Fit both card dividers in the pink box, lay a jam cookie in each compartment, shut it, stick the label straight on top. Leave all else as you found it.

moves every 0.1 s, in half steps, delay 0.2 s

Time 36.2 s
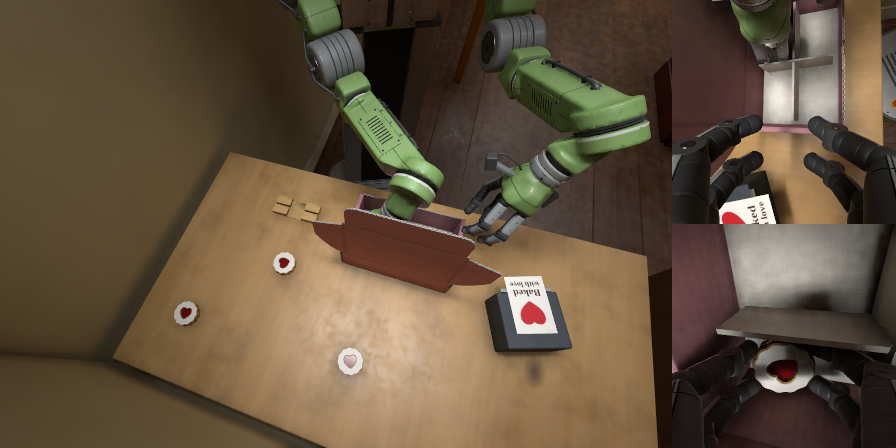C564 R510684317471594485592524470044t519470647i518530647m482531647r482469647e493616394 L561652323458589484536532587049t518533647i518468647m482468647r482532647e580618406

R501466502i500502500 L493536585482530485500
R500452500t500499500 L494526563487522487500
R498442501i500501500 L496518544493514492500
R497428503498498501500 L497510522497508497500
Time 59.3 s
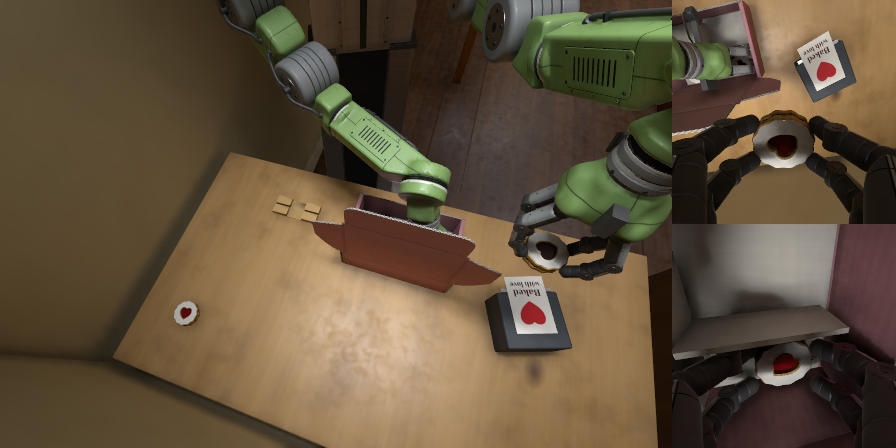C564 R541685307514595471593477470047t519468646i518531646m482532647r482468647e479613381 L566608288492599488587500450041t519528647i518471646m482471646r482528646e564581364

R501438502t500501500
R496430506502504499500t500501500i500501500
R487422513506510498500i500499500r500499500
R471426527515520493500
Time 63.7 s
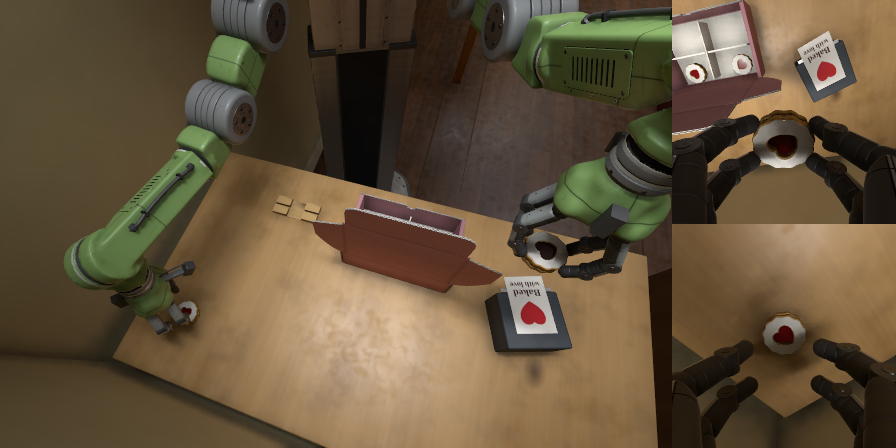C564 R403675283488599492554500416050t519467646i518533646m482533647r482467647e443612358 L565608288493599488587500450041t519528647i518471646m482471646r482528646e564581364

R503548501498492501500
R503540501498496501500
R501530502
R501522502
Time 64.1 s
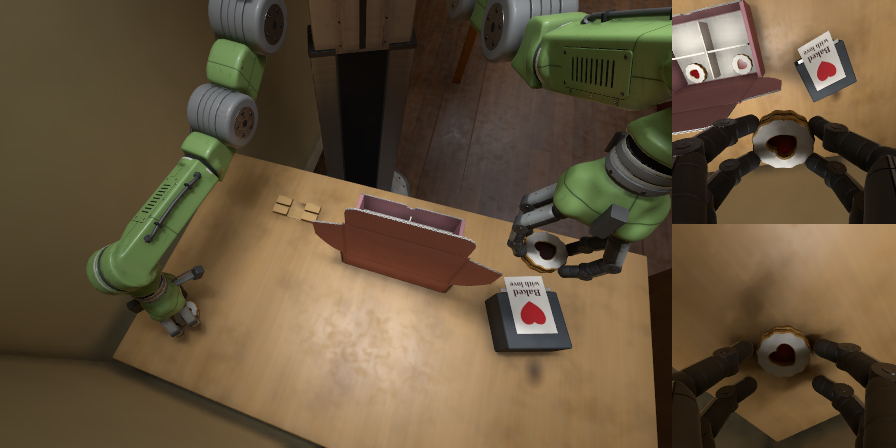C564 R403685282489599491559500419051t519467646i518533646m482534647r482466647e442613358 L565608288493599488587500450041t519528646i518471647m482471647r482528646e564581365

R501512504
hold
hold
hold
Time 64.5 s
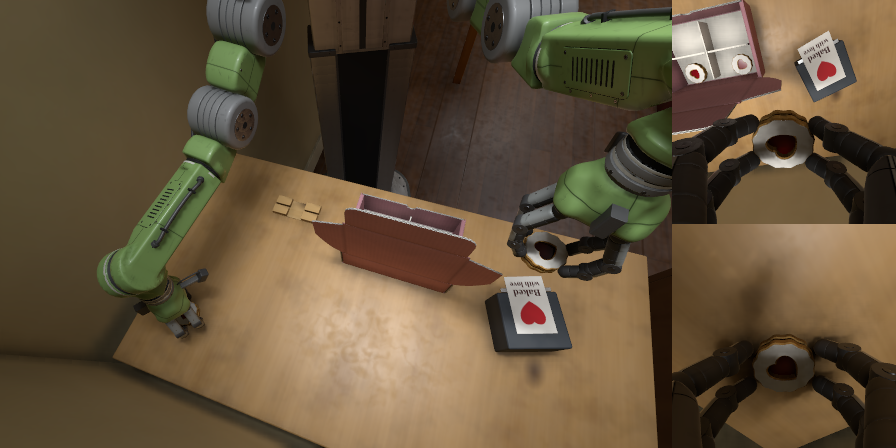C564 R403688282489599491559500419051t519467646i518533646m482534647r482466647e442614358 L565608288493599488587500450041t519528646i518471647m482471647r482528646e564581365

hold
hold
hold
R503498503
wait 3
Rt500505500i500496500m500495500r500505500
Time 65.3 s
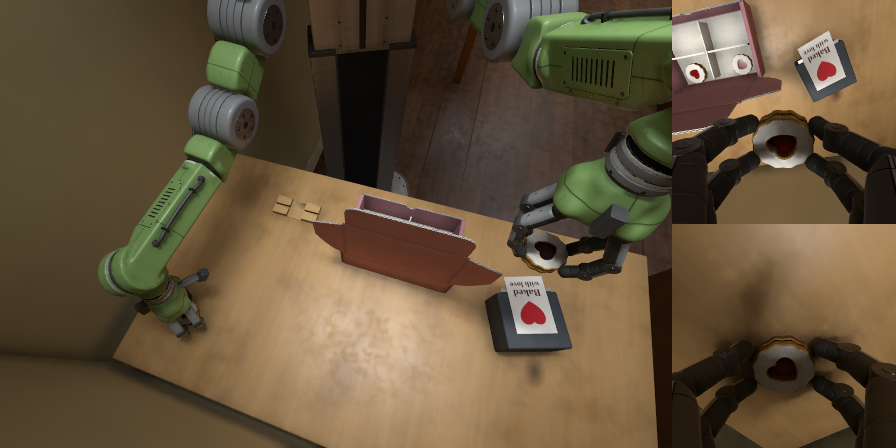C564 R404688283488599491559500419051t519467646i518533646m482534647r482466647e443614358 L565608288493599488587500450041t519528646i518471647m482471647r482528646e564581364

Li501508498m501508498r501493498
Ri500496500m500495500r500505500
Rt500505500i500496500m500499500r500501500
Ri500496500
Rt499500500i500496500 Li501507499m501507499r501493499
Rt500501500i500498500m500496499r500504499 Li501507499m501507499r501493499
Rt500505499i500493499m500490498r500510498 Li501507499m501507499r501493499
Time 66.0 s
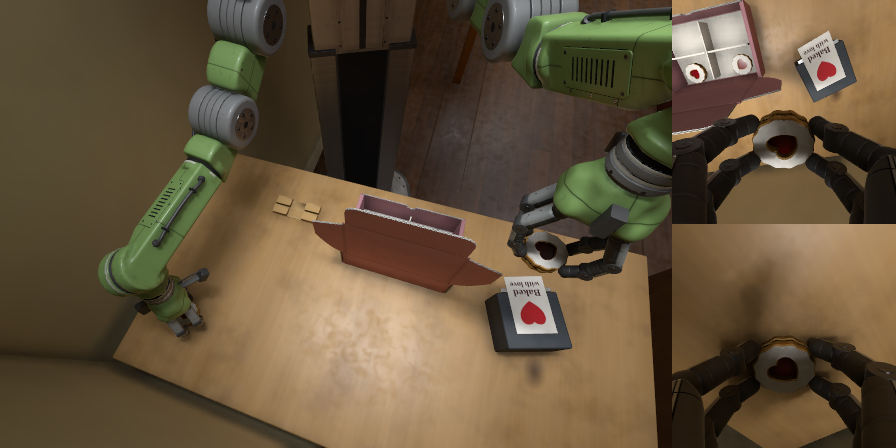C564 R404688283489599491559500419040t519473647i518529646m482531647r482469647e443614358 L565608288493599488587500450041t519528646i518471646m482471646r482528646e564581364

R501488502t500507498i500493498 Li501507499m501508499r501493499
R501474502 Li501508498m501508498r501493498
R501462502i500493498 Li501508498m501508498r501493498
R501460502 Li501507498m501508498r501493498
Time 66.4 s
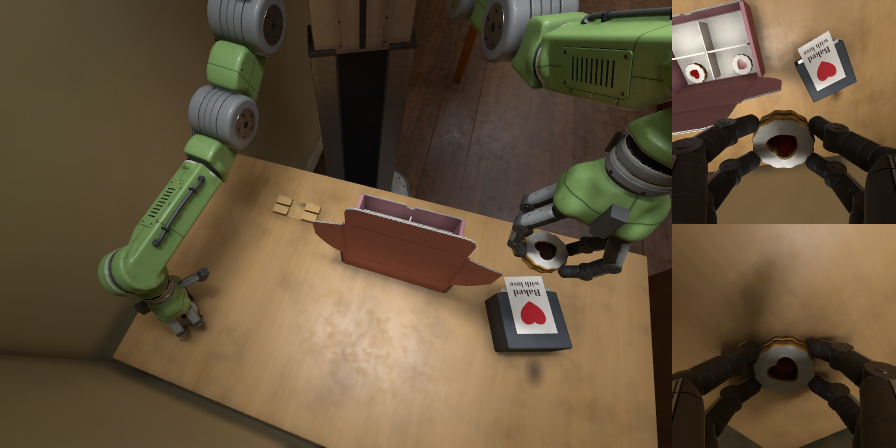C564 R404687283489599491559500419039t519473646i518528646m482530646r482471647e443614358 L565608288493599488587500450041t519528646i518471647m482471647r482528646e564581364

R501470502 Li501507499m501507499r501493499
Li501507499m501507499r501492499
Li501507499m501507499r501492499
R501498502 Li501507498m501508498r501493498
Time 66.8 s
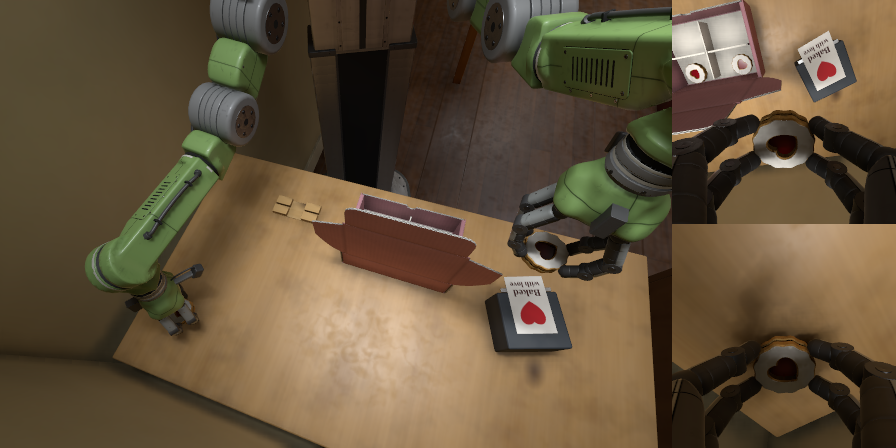C564 R404680283488599491559500419038t519473646i518528646m482530646r482471647e443613359 L565608288493599488587500450041t519528646i518471646m482471647r482528646e564581364

Li501507498m501508498r501493498
Li501507498m501508498r501493498 B499502497
Li501507499m501507498r501493499 B495511489
Li501507499m501507498r501493499 B489523477
Li501507499m501507498r501493499 B483536465
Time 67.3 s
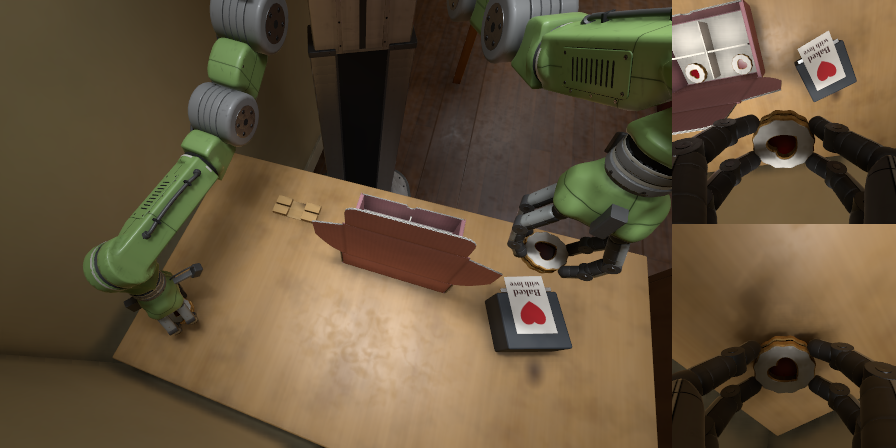C564 R403681283489599491558500419038t519473646i518528646m482530646r482471647e443613360 L565608288493599488586500450041t519528646i518471646m482471647r482528646e565581365

Li501507498m501507498r501492498 B479547455
Li501507498m501507498r501492498 B475555448
Li501507498m501507498r501492498 B473560444
Li501507499m501508499r501493499 B473561442
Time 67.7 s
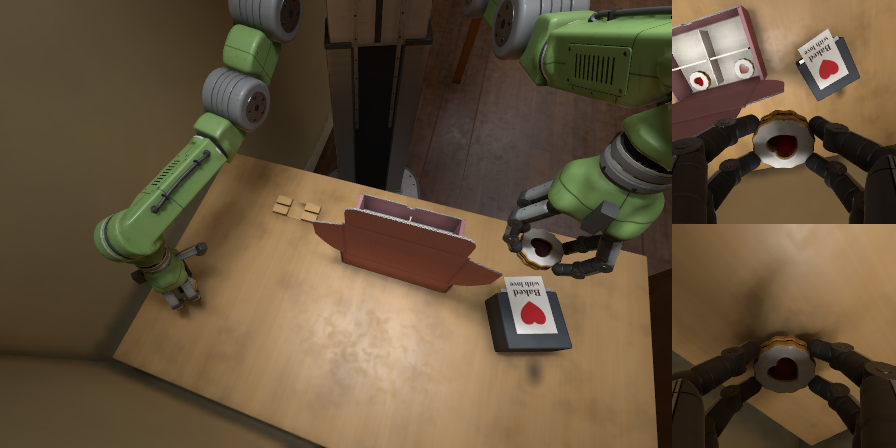C564 R404681303488599493550500413038t519473646i518528646m482530646r482471647e454613378 L565608291492599489581500441041t519528646i518471646m482471646r482528646e575581368

Li501507499m502508499r502493499 B474559443
Li501507499m502508499r502493499 B476554446
Li501507498m502508498r502493498 B479547454
Lt499495499i501507498m502507498r502492498 B483538463
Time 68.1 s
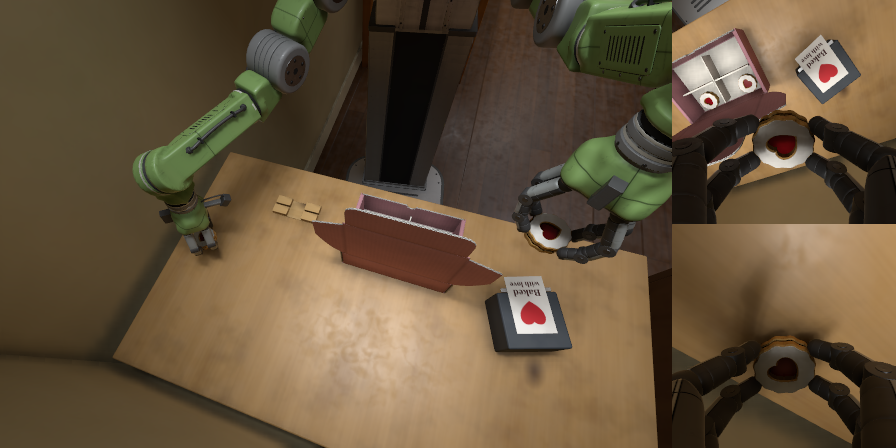C564 R411680334486599495535500406038t519473646i518528646m482530646r482471647e471613398 L568608295489599490570500429041t519528646i518471646m482471647r482528646e588581369

Li501507499m502507498r502492498 B488526475
Li501507499m502507498r502493498 B494513487
Li501507499m502508499r502493499
Li501507499m502508499r502493499
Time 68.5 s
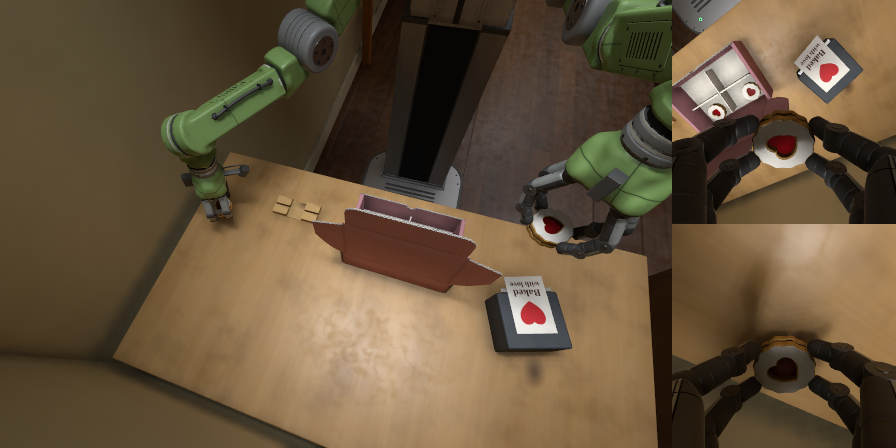C564 R417680350486599496526500403038t519473646i518528646m482530646r482471647e480613407 L570608297488599491563501422041t518528646i518471646m482471646r482528646e595581369

Li501507499m501508499r501493499
Li501507499m501508499r501493499
Li501507498m501508498r501493498
Li501507498m501508498r501493498
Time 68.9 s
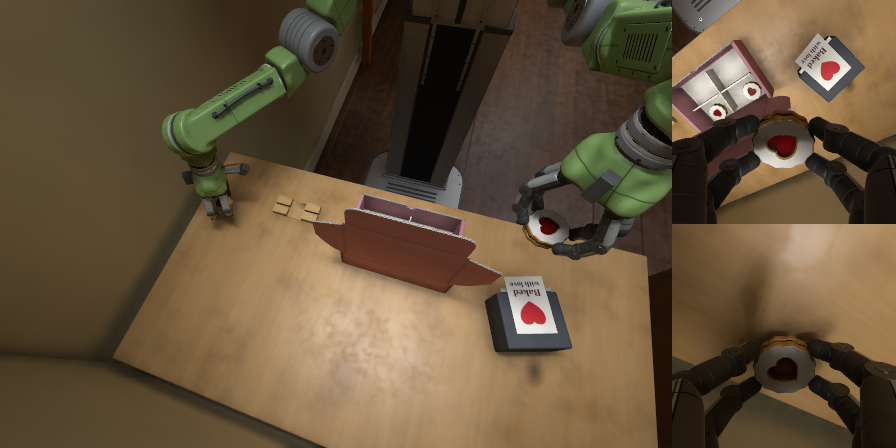C564 R415681350486599496526500403038t519473646i518528646m482530646r482471647e480613407 L568608297489599491563500422041t518528646i518471647m482471647r482528646e595581369

Li501507498m501508498r501493498
R502498499 Li501507499m501508498r501493499
Li501507499m501508498r501493499
Li501507499m501508498r501493499
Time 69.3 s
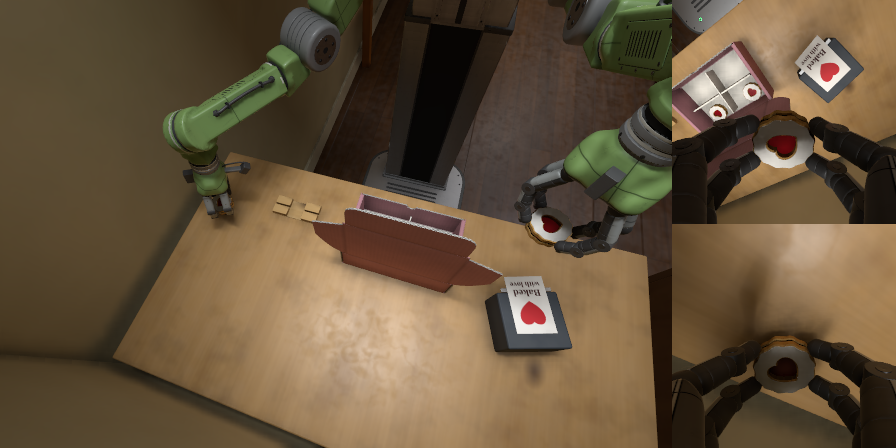C564 R417680351486599496526500403038t519473646i518528646m482530646r482471647e480613407 L570608297488599491563500422041t518528646i518471646m482471647r482528646e595581369

L498504507500498500500i501507499m501507498r501492498
L495520516497494499500i501507499m501507498r501492498
L486542526496486495500i501507499m501507499r501492499
L475568538495480491500t500495499i501507499m501508499r501493499
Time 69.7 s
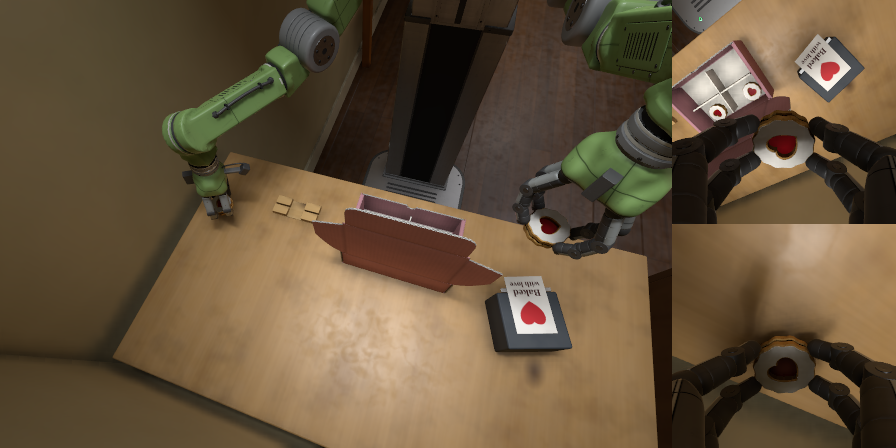C564 R416680350486599496526500403038t519473646i518528646m482530646r482471647e480613407 L568609297489599491564500423041t518528646i518471647m482471646r482528646e595582370

L465584548495474491500i501507499m501508499r501493499
L461592553495472491500i501507498m501508498r501493498
L460592551494472489500
L460594551494472489500
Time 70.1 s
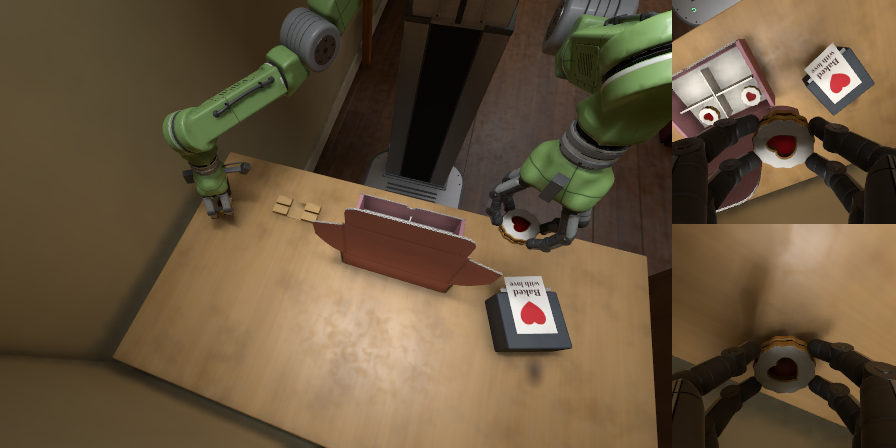C564 R416680350486599496526500403038t519473646i518528646m482530646r482471647e480613407 L563623305496599486574494433041t518528646i518471647m482471647r482528647e593595379

L462594551494472489500
L463594553493472492500
Re499496498 L464592550493472492500e493542530
L464590550495472491500
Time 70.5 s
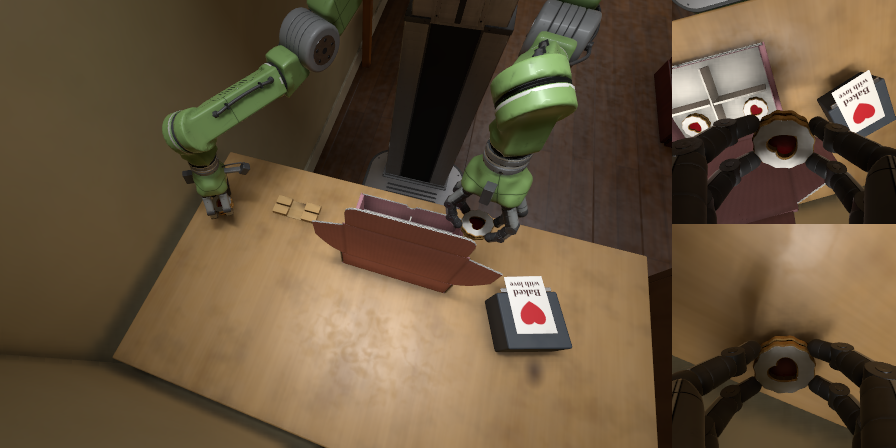C564 R416680350486599496526500403038t519473646i518528646m482530646r482471647e480613407 L555642315507598482585485450041t518528646i518471646m482471647r482528646e592605388

L467584545495476491500
L479568530496484495500
L489548516497492499500
L498524507
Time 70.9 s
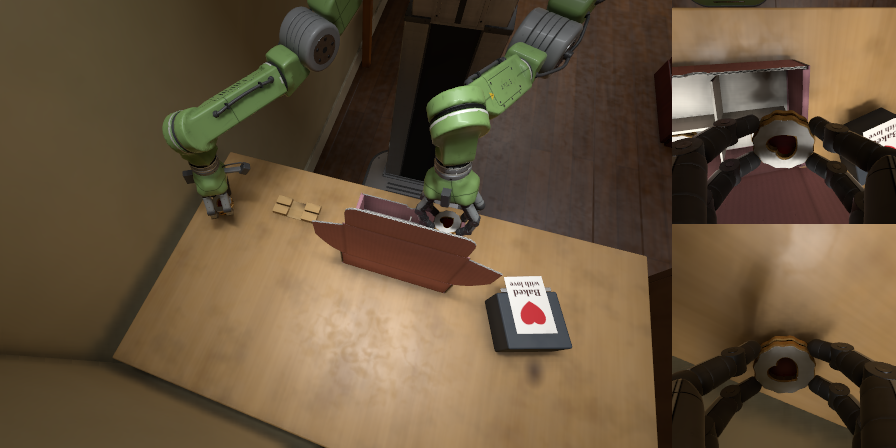C564 R416680350486599496526500403038t519473646i518528646m482530646r482471647e480613407 L548660324517597481592477467041t518528646i518471646m482471646r482528646e590611392

hold
hold
hold
hold
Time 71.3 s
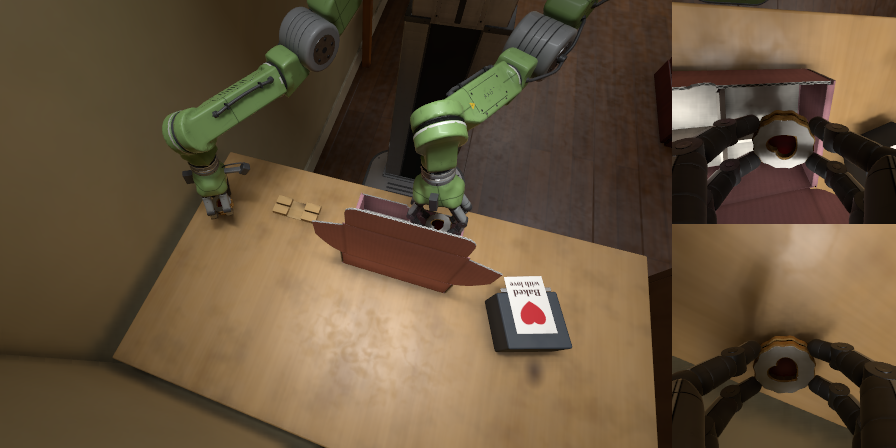C564 R416680350486599496526500403038t519473646i518528646m482530646r482471647e480613407 L547665325518596480592476469041t518528646i518471646m482471646r482528646e590612392

L503498501500498500500
L503498503
hold
hold
hold
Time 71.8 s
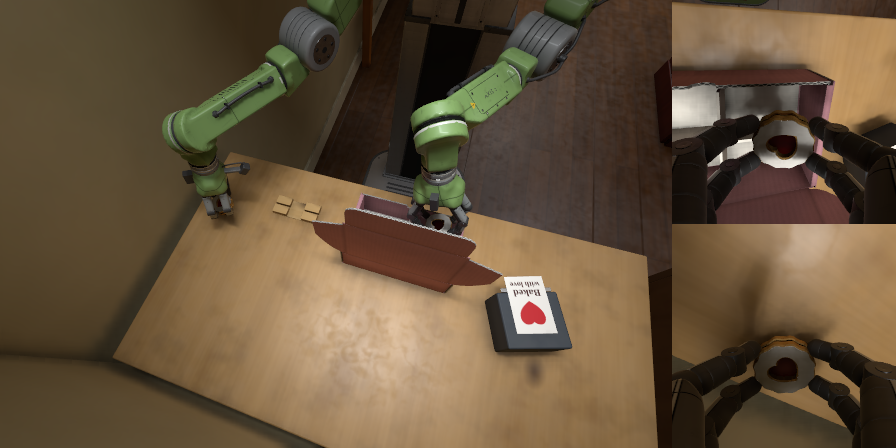C564 R416680350486599496526500403038t519473646i518528646m482530646r482471647e480613407 L547665326518596481592477470041t518528646i518471646m482471646r482528646e590612392

L504518501
L507540502500502500500
L507556502
L503558501
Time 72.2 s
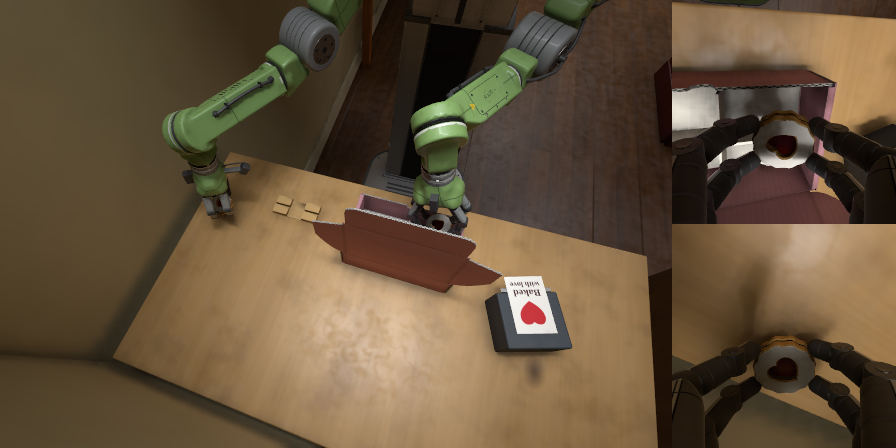C564 R416680350486599496526500403038t519473646i518528646m482530646r482471647e480613407 L547669326518596481592476470041t518528646i518471646m482471646r482528646e590613392

L503552501
L503542501
L503532501
L503524501
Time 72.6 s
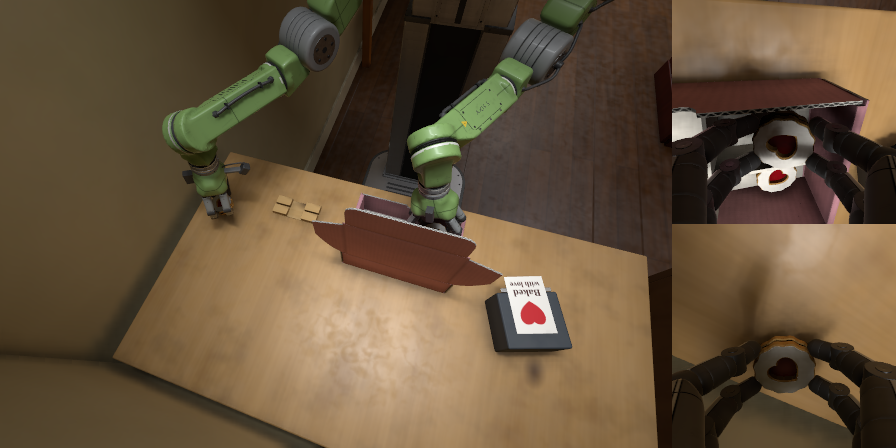C564 R416680350486599496526500403038t519473646i518528646m482530646r482471647e480613407 L547680326518596481592476469041t518528646i518471646m482471646r482528646e590616393

L503520501
L503516501
L503510501
hold
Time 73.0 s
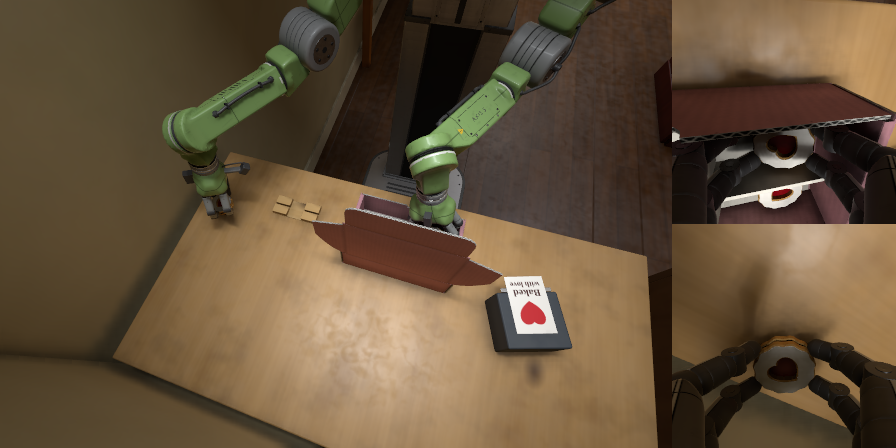C564 R416680350486599496526500403038t519473646i518528646m482530646r482471647e480613407 L547684326518596481592476469041t518528646i518471646m482471646r482528646e590617392

hold
hold
hold
hold
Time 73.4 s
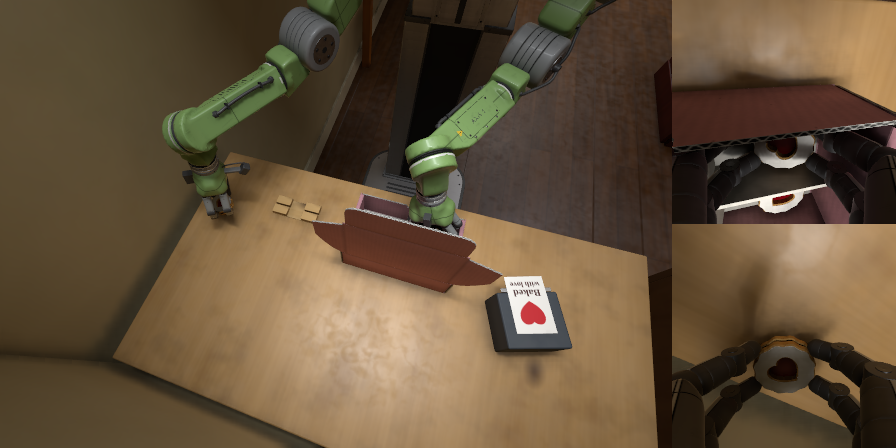C564 R416680350486599496526500403038t519473646i518528646m482530646r482471647e480613407 L547685326518596481592476469041t518528646i518471646m482471646r482528646e590617393

hold
hold
R525492498501494504500 Lt500497499i500504499m500505499r500495499
R551486493504486505500 Lt500499500i500501500m500501500r500499500
R583482489507478508500 Lt500501500i500499500m500499500r500501500
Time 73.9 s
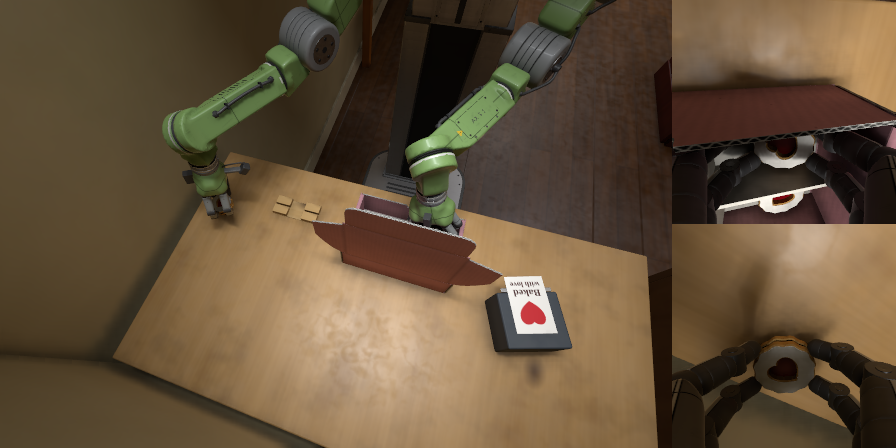C564 R417680350486599496526500403038t519473646i518528646m482530646r482471647e481613407 L547685326518596481592476469041t518528646i518471646m482471646r482528646e590617393

R602478484510474509500 Lt500502500i500499500m500499500r500502500
R614476482510470509500t500505499i499492498m499491498r499508498 L503498501t500502500i500498500m500498500r500502500
R614474480509468508500 L501494502t500502500i500498500m500498500r500502500
R614476482509468508500 L501478502i500498500r500502500
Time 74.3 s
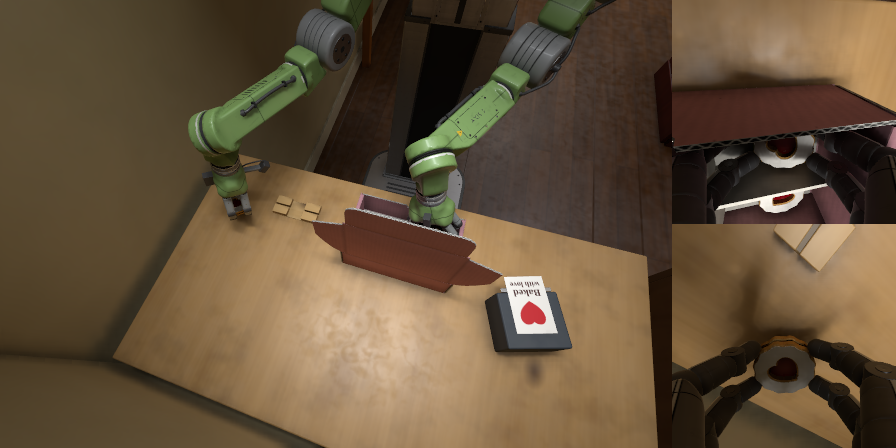C564 R433677348480598498540506409038t519473646i518528646m482530646r482471647e494616412 L548685326518596481592476469044t518530646i518470646m482470647r482530646e590617393

R612476483509468508500 L501460502r500502500
R612476483508468506500e540506512 L503442501m500499500
R612474481510468503500e534506506 L504432501498500501500
R614474482509468501500e530502500 L519428494491502503500t500501500
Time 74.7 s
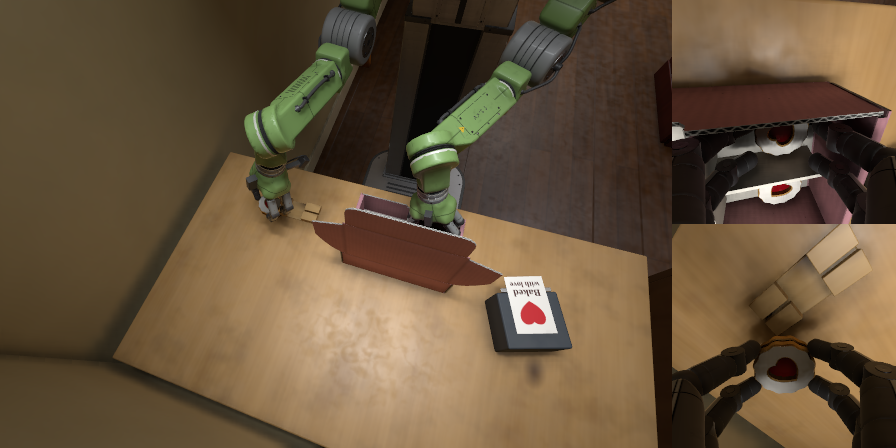C564 R456672344474597499559515421038t519473646i518528646m482530646r482471647e504618416 L547680326518596480592477469047t518531646i518468646m482468647r482531646e591616393

R614474482509468501500e527492499 L538434487481504506500e536508532
R615476484508468499500 L568452477466508512500e567524560
R615476484508468499500 L593470469453512516500
R615480484508468499500 L600478464448512515500
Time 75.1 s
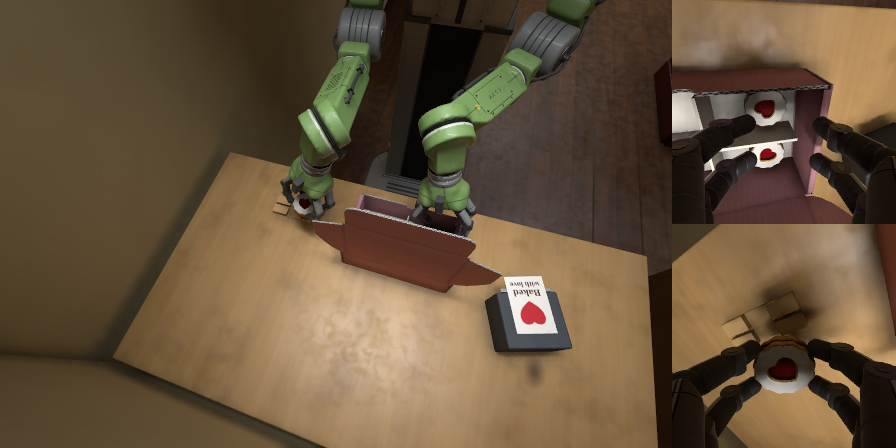C564 R478667340472596499575521437038t519473646i518528646m482530646r482471647e509617417 L552666323514595471592477469048t518532646i518468646m482468647r482532646e598616400

R615484484506468498500 L590482467452512514500
R611488486504468499500 L568486475461508509500
R604494488504470499500 L545490485472506505500
R578508493503478497500 L521494493
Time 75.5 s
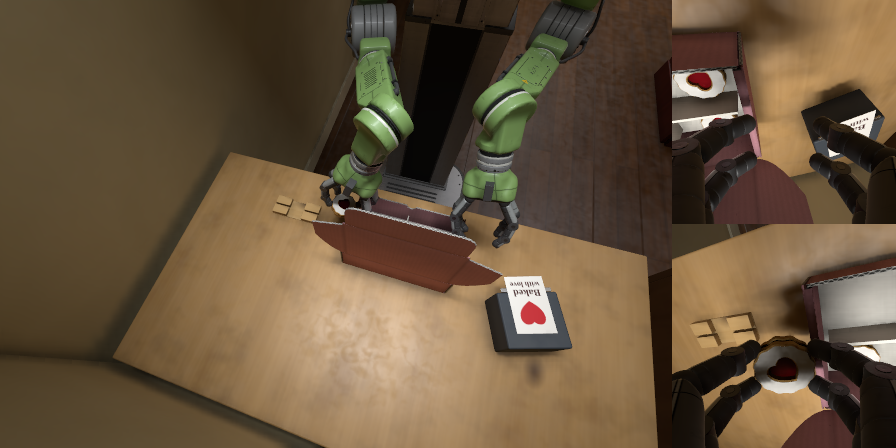C564 R502663337473596497587523456038t519473646i518528646m482530646r482471647e515615415 L570661316501581442592477469048t518532646i518468646m482468647r482532646e612620418

R549518496501486497500i499493498m499492499r499508498
R521516499 L500500500498500501500
hold
hold
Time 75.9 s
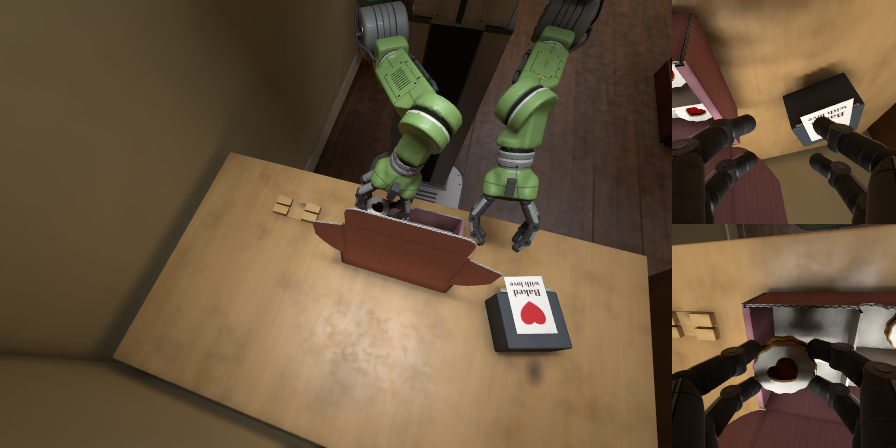C564 R516665336473596495592524470038t519473646i518528646m482530646r482471647e518615414 L574660314498576435592476470048t518532646i518468646m482468647r482532646e614620421

hold
hold
hold
R499500503 L499500503
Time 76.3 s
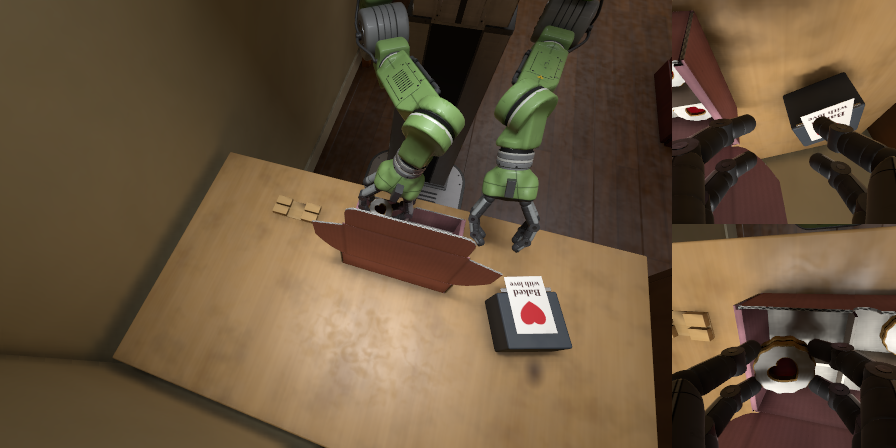C564 R516665336474596495592523470038t519473646i518528646m482530647r482471646e518615414 L574660314498576435592476470048t518532646i518468646m482468647r482532646e614620421

hold
L499500503
L499500503
hold
R501502502
R501520502
R501540504
R501554504
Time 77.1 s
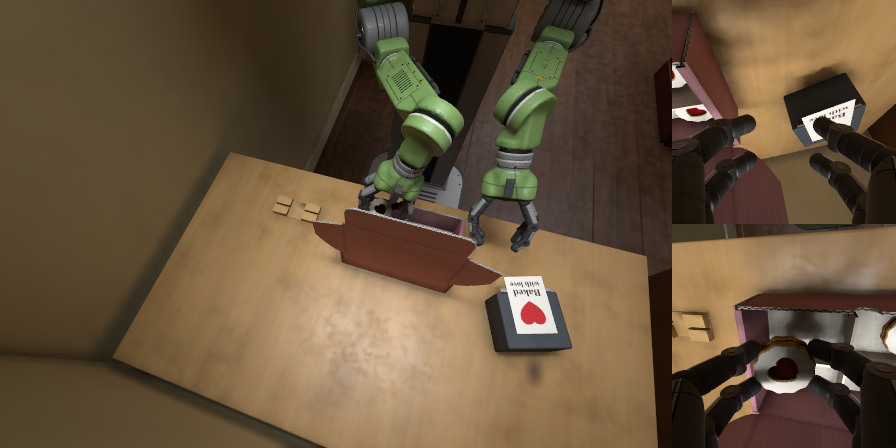C564 R516667336474596495592523470038t519473646i518528646m482530647r482471646e518616414 L574661314498576435592476470048t518532646i518468646m482468647r482532646e614620421

R501556502i499492498m499491498r499508498
R501550502
R501542504
R501530502
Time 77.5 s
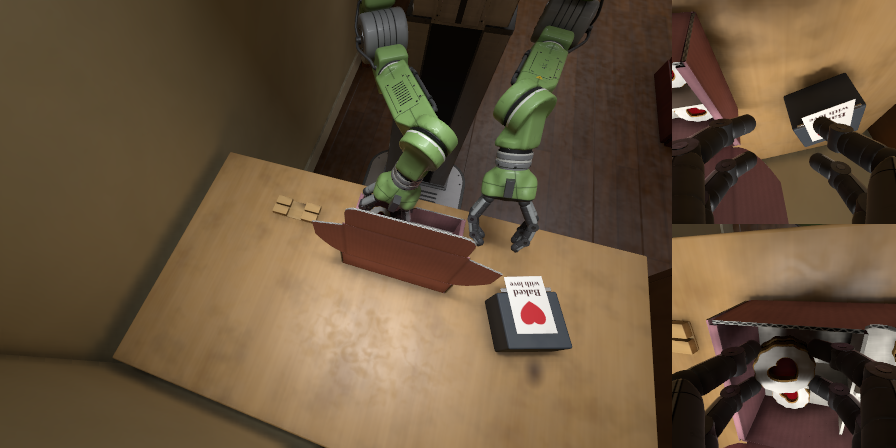C564 R517678336474596495592524470038t519473646i518528646m482530647r482471646e518618414 L574661314498576435592476470048t518532646i518468646m482468647r482532646e614620421

R501524502
R501520502
R501518502
hold
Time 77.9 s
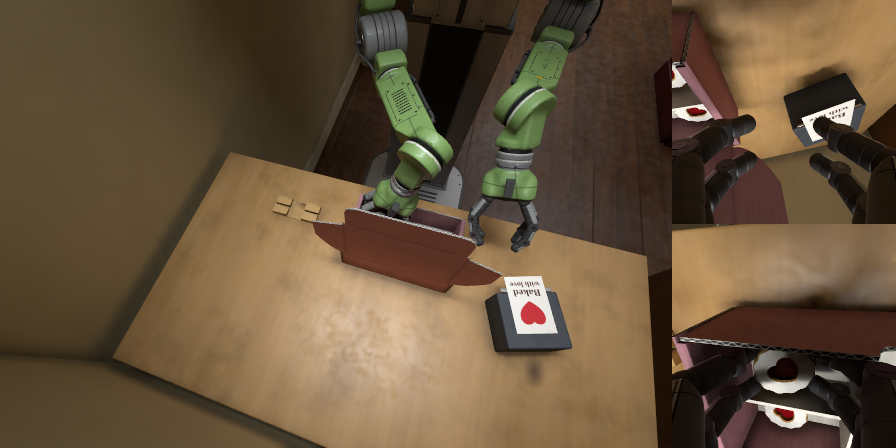C564 R517684336474596495592524470038t519473646i518528646m482530647r482471646e518620415 L574661314498576435592476470048t518532646i518468646m482468647r482532646e614620421

R499502503
hold
hold
hold
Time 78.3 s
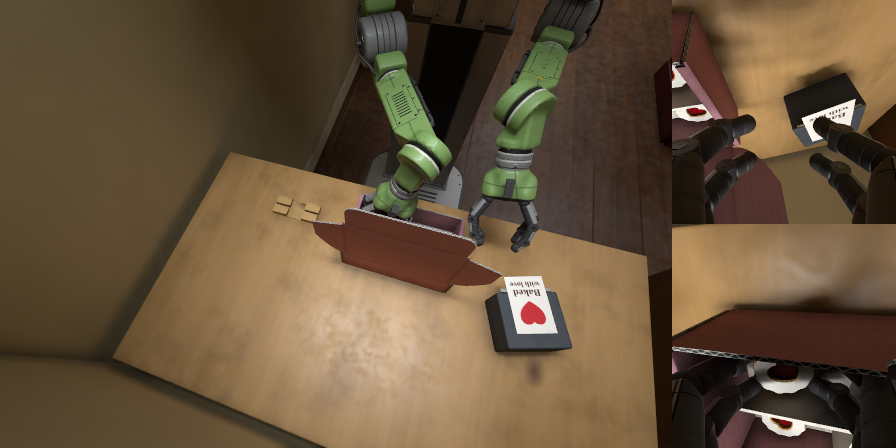C564 R517685336474596495592523470038t519473646i518528646m482530647r482471646e518620415 L574661314498576435592476470048t518532646i518468646m482468647r482532646e614620421

hold
Rt500504499i499494499m499493499r499507499 L497492499501508497500t500499500i500501500m500502500r500499500
Rt500502500i500497500m500497500r500503500 L496484495503518497500t500496500i500505500m500505500r500495500
Rt500499500i500501500m500501500r500499500 L494472489505530496500
Ri500501500m500501500r500499500 L493464485509542495500t500496500i500505500m500505500r500495500
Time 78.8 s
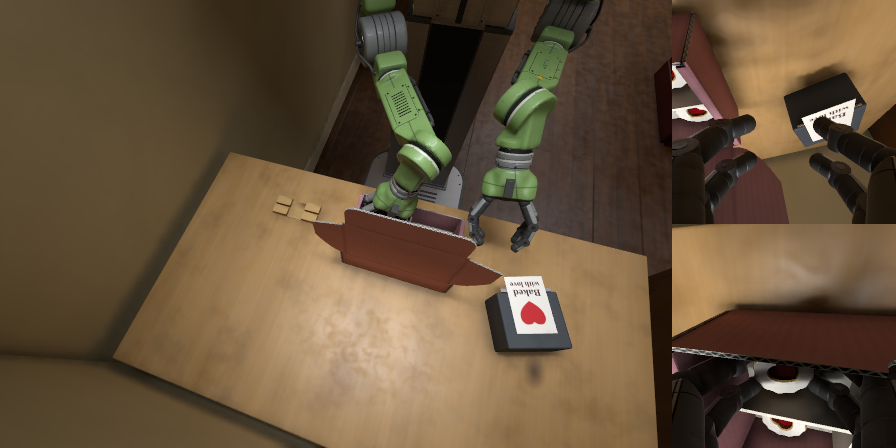C564 R517685336474596495592523470039t519473646i518528646m482530647r482471647e518620415 L574660313497576435591476466048t518532646i518468646m482468647r482532646e613620421

Rt500498500i500502500m500502500r500498500 L489452480510554492500t500499500i500501500m500501500r500499500
R501496502t500498500i500502500m500502500r500498500 L485446475513562489500t500497500i500505499m500506499r500495499
R501480502 L484442472515566489500t500499500i500502500m500502500r500498500
R499462503t500498500 L483440470516566486500t500498500i500503500m500504500r500497500
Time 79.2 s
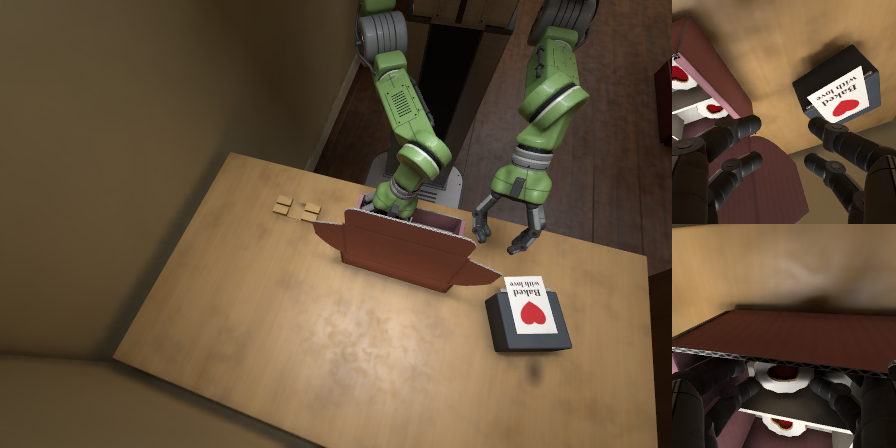C564 R517685336474596495592523470042t519471646i518530646m482532647r482469647e518620415 L572652310481581444575475438039t518528646i518473646m482473647r482527646e609618414

R498446501t500498500m500499500r500500499 L483442474518560485500t500495499i500508498m500508498r500492498
R498436501i500501500r500501500 L483444476518554483500t500499500i500501500m500502500r500499500
R494424502502494499500 L483448476518550483500i500499501m500498501r500502501
R484418503501484497500 L484452472518550483500m500495501
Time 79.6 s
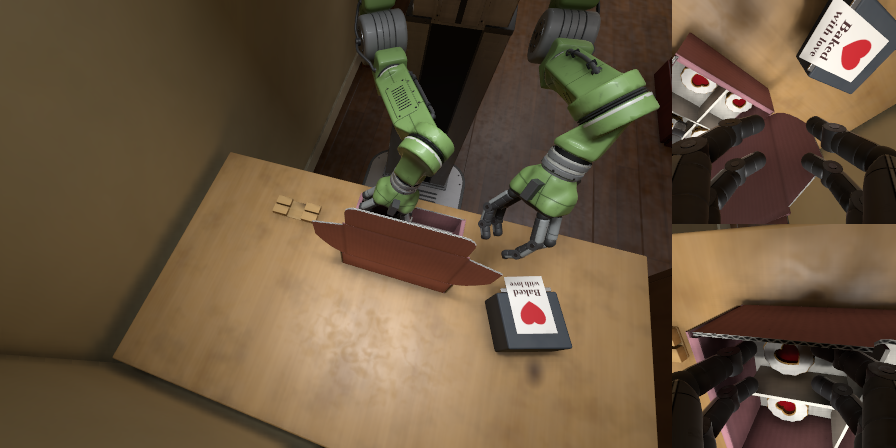C564 R517677336474596494592523470046t519469646i518531646m482532647r482468646e517618415 L568641305469589466538479410030t518524646i518478645m482479646r482521645e603612394

R468424500501466496500e489496506 L481456464520554483500i500497501
R454432496502450493500r500499500 L481462456520558483500r500501500
R442436496502440493500 L481472456516554486500
R437432496502434493500 L481486464514546491500
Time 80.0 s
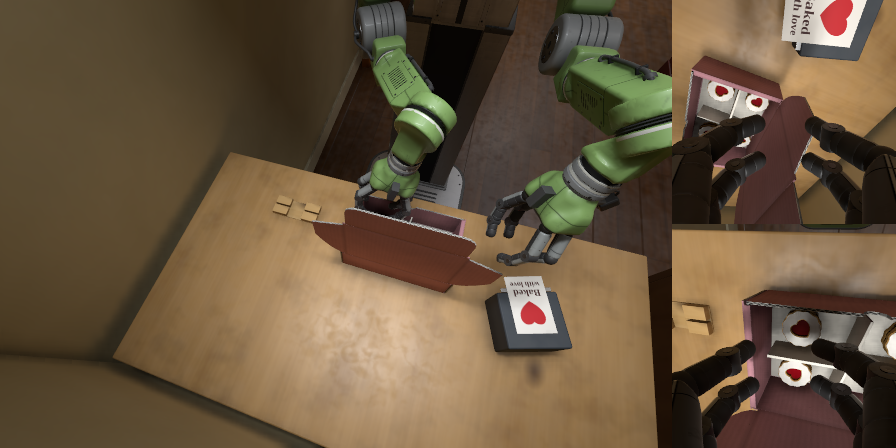C564 R513662336477597491597521485047t519469646i518531646m482532647r482469647e515616417 L565632298471595489500489401034t518525646i518475647m482475647r482525647e598599372

R435430497501432491500 L486502477509532495500
R437426496499432492500 L490512489505518496500
R442428496499438490500 L495512497501508497500
R449434494499446490500 L499504503
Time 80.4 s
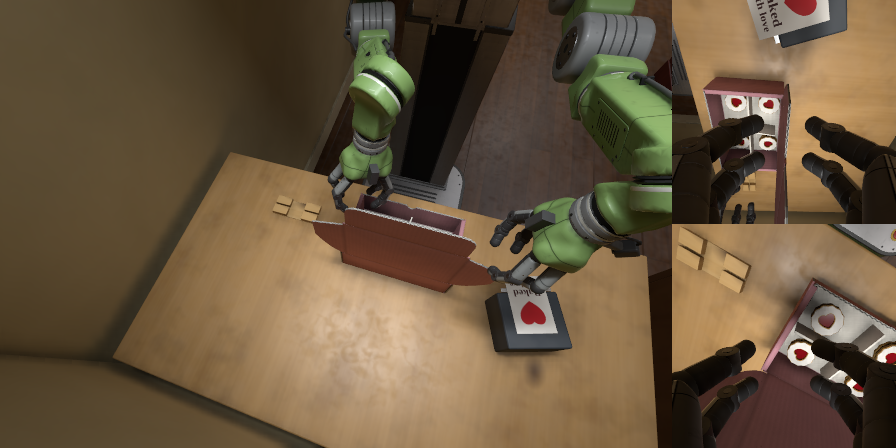C564 R500648334490598484594515531047t519469646i518531646m482532647r482468647e510614416 L561631292476597506471499404034t518525646i518475647m482475647r482525647e594591360

R456442483498448488500
R461450471498446488500
R466460455500440487500
R471468444502438489500
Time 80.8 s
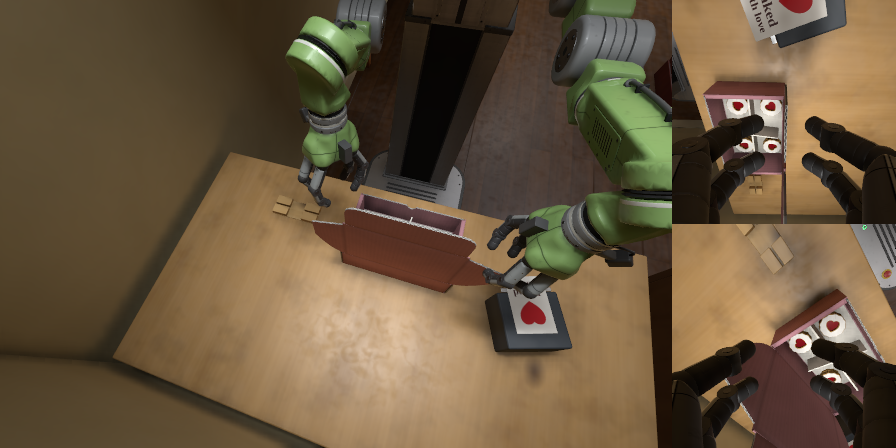C564 R490635331505598481576509565047t519469646i518531646m482532647r482468647e504607408 L561632292477597507469499405034t518525646i518475647m482475647r482525647e594591360

R477478444503444490500
R485488455502454493500
R494504470501468496500
R501514483499482498500
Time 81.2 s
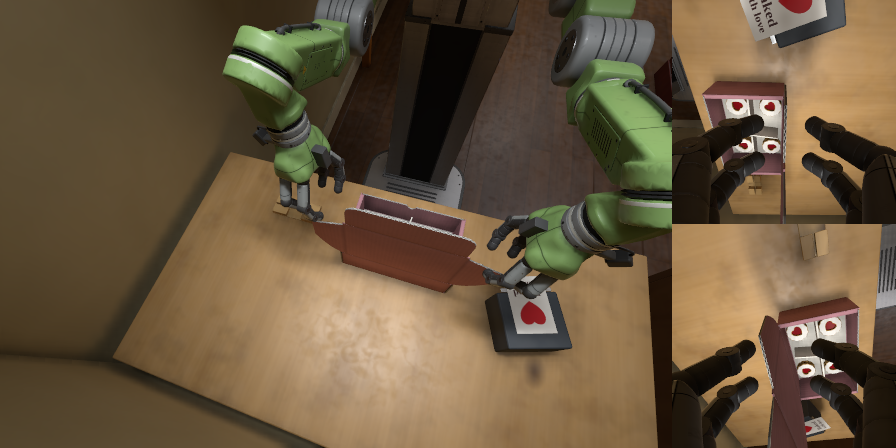C564 R485630320520597488544502590047t519469646i518531646m482532647r482468647e496597394 L561632291477597507469499405034t518525646i518475647m482475647r482525647e594591360

R504512494499492498500
R504504501
R501500504498500501500
hold
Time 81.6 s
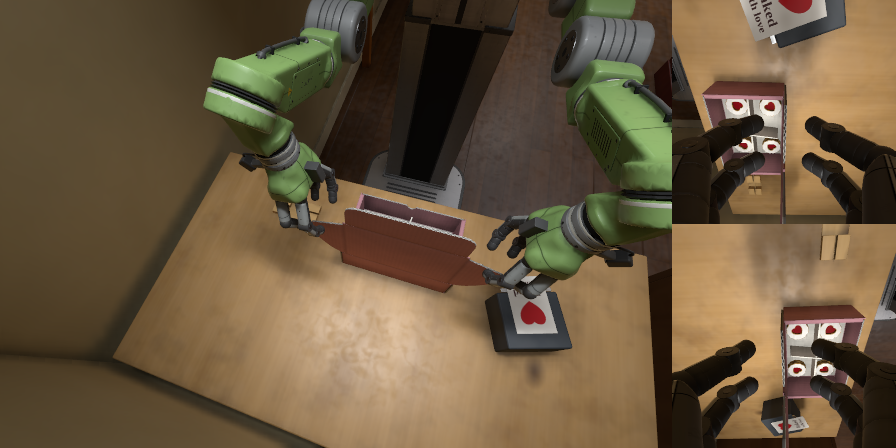C564 R485632316523597492532501595047t519469646i518531646m482532647r482468647e495597390 L561632291477597506469499405034t518525646i518475647m482475647r482525647e594591360

R501498502
hold
hold
hold
R503498501
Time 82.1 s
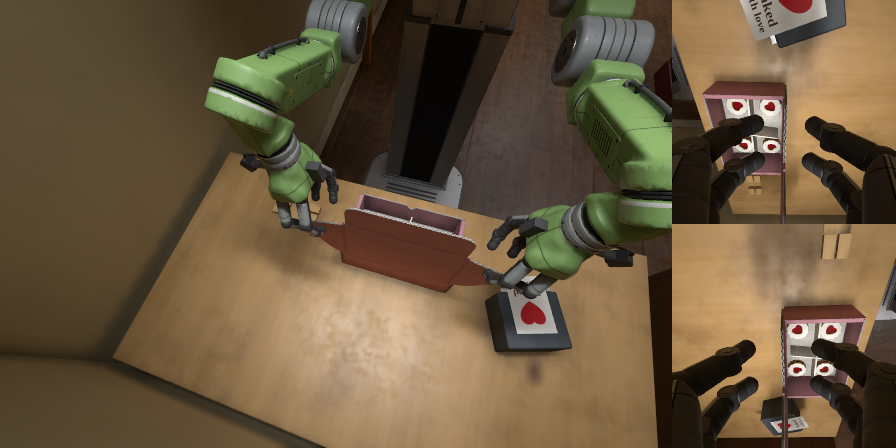C564 R485632316523597491532501595047t519469646i518531646m482532647r482468647e495597391 L561632291477597507469499405034t518525646i518475647m482475647r482525647e594591360

hold
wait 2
R503508503t500505500i500495500m500494500r500506500 L498506501t500495501i500506500m500505500r500494500
R504518501t500511500i500489500m500488500r500511500 L496516501t500490501i500511500m500511500r500489500
R506530500t500512500i500489500m500487500r500512500e503512501 L494530502t500498500i500505499m500504499r500496499
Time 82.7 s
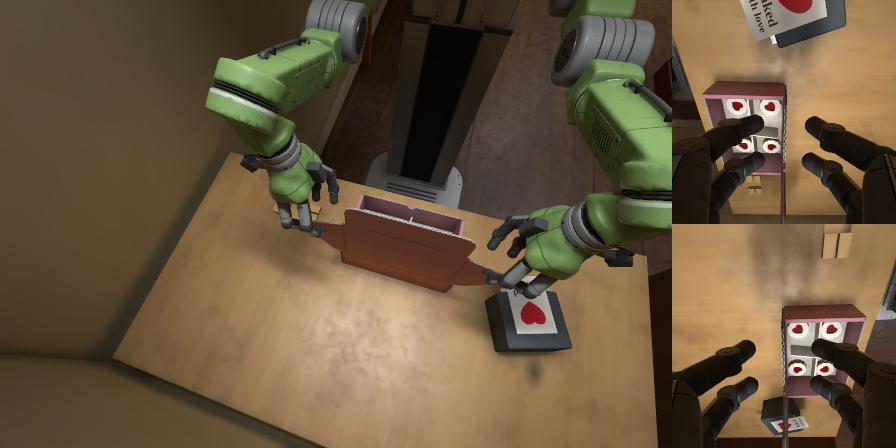C564 R485632316523597491532502595046t519469647i518531646m482531647r482468647e495598391 L561632291477597507469499405033t518525646i518475647m482476647r482524647e594592360

R508536497t500512500i500489500m500487500r500512500 L493538504t500494498i500511497m500510497r500490497
R510540499t500505500i500494500m500494500r500505500 L491538505t500496500i500504500m500503500r500497500
R510534499500502500500t500505500i500496500m500495500r500505500 L491532505t500496500i500503500m500502500r500497500
R507522502500506500500i500496500r500504500 L496522506498494501500t500495499i500505499m500505499r500495499
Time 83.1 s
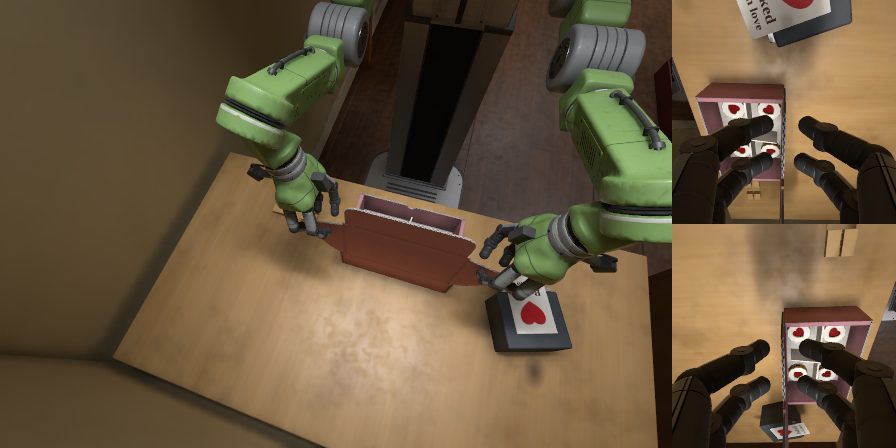C564 R487640316523597491532501595020t519483647i518519646m482517647r482482647e496601391 L559639291477597507469499405015t518517646i518486645m482485645r482514645e594596360

R504510507500512500500t500503499i500496499m500494498r500505498 L499512509498488501500t500499500i500499500m500499501r500501501
R506502511498522501500t500501500i500499500m500499500r500502500 L502504512500476500500t500497499i500504499m500503499r500497499
R507500515498532501500i500498500r500501500 L503498514501468502500t500501501i500498501m500499501r500502501
R507498515499540498500i500499501 L503498516501462502500i500498501
